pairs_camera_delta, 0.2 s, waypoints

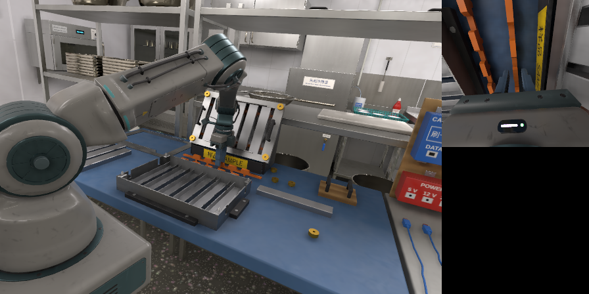R -3 57 982, -11 94 33, 46 -25 85, 26. Base. Camera 1221, 11 -94 -32

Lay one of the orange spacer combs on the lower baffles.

position x=-1 y=+1 z=+1 rotation rx=+0.1 ry=+0.0 rz=-0.1 | base forward=+0 left=+0 turn_left=+0.0
